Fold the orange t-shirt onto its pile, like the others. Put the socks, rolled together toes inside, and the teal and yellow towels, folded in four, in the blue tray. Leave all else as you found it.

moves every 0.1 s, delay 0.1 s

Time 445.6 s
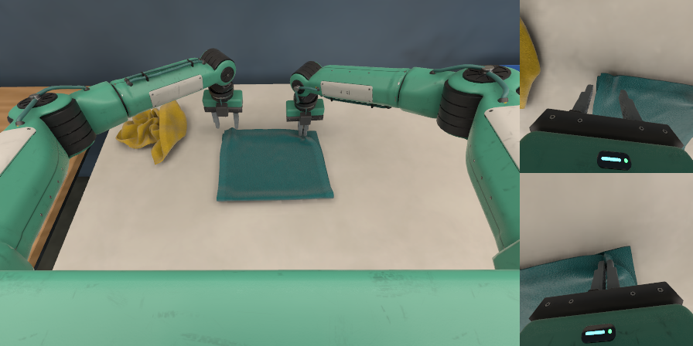C557 R533667394509600500600491498004e587577330 L470658393500600500600500497050e404588328 E500557

hold
hold
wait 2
R502499498500500501510
R504499498500500502519
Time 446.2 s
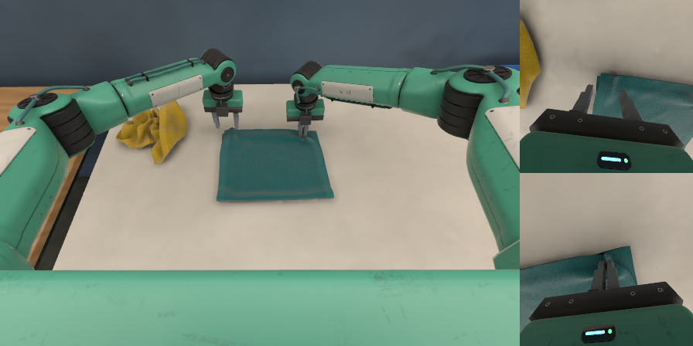C557 R533667394508600500600492498004e587577330 L470658393500600500600500497050e404588328 E500557

R505499499500500503500
R506499499500500503512
R506499499500500503500
R505499498500500503511
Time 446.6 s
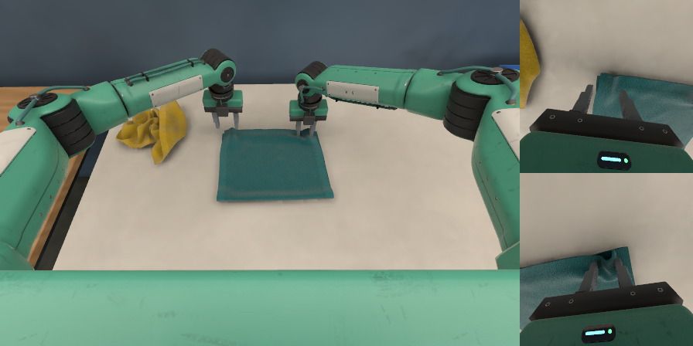C557 R535667394505600500600495498035e590577329 L470658393500600500600500497050e404588328 E500557

R505499498500500503500
R505497498500500502503
R503489497
R500479496500500501506
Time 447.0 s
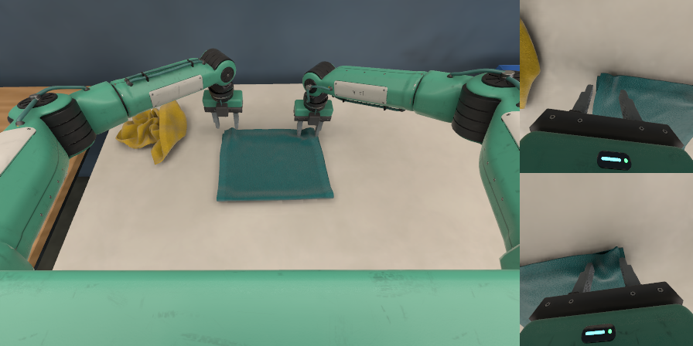C557 R537666393501600500600499498049e594578328 L470658393500600500600500497050e404588328 E500557

R491473493
R482471490
R484481492
hold
